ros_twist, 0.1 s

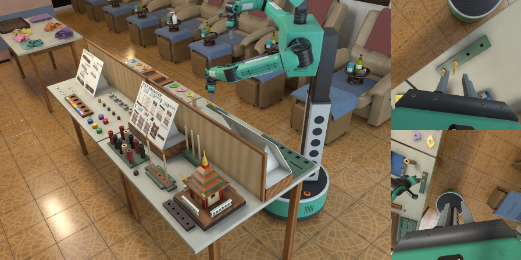R 453 -363 1279, 0 0 -100, -30 -95 0, 26. L 600 -113 913, 0 0 -100, 7 100 0, 32. Base. Camera 483 2085 2166, 10 -82 -57, -100 -7 -7

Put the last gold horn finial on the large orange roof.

right_twist: {linear: {x: 0.000, y: 0.000, z: 0.000}, angular: {x: 0.00, y: 0.00, z: 0.00}}
right_gripper: {position: 0.026}
left_twist: {linear: {x: -0.008, y: -0.006, z: -0.094}, angular: {x: 0.00, y: 0.00, z: 0.00}}
left_gripper: {position: 0.032}
cmd_vel: {linear: {x: 0.000, y: 0.000}, angular: {z: 0.00}}
